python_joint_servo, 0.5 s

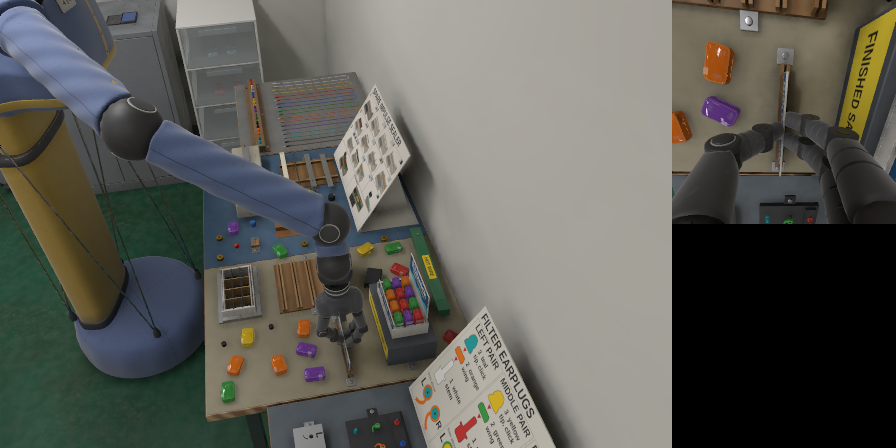R joints 75 46 -110 42 -57 15 82, 870 -713 52, 6 1 -100, 98 19 6, 0, tips 0 -11 175, 15 8 177, -15 8 177. Torso joints 920. Base. Camera 889 -1562 1188, -2 74 -67, 100 0 -3
arm.servo_j([1.309, 0.802, -1.916, 0.741, -0.998, 0.254, 1.437])
arm.gripper.move(0.000)
arm.move_thumb(0.000, -0.011, 0.175)
arm.move_index(0.015, 0.008, 0.177)
arm.move_middle(-0.015, 0.008, 0.177)
torso.move(0.920)
base.move(0.000, 0.000, 0.000)

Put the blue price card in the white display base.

arm.servo_j([1.360, 0.945, -1.883, 1.034, -1.018, 0.119, 1.535])
arm.move_thumb(0.000, 0.012, 0.163)
arm.move_index(0.015, -0.011, 0.168)
arm.move_middle(-0.015, -0.011, 0.168)
torso.move(0.919)
